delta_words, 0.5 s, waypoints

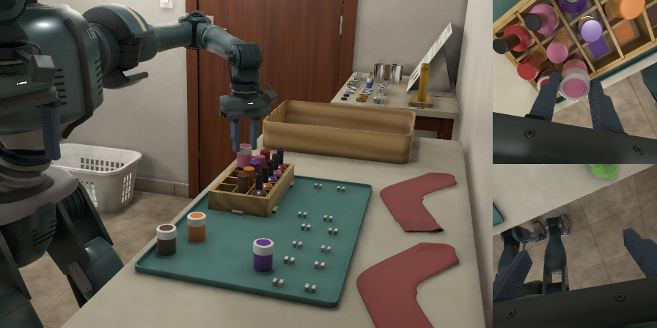R -289 251 695, 0 100 0, -46 0 -89, 110. L 3 413 1296, 0 100 0, -89 0 -46, 35. Base. Camera 520, 1 33 94, 100 -2 0

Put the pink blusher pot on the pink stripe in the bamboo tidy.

R right 0 L down 42 tipaway 0 close 6
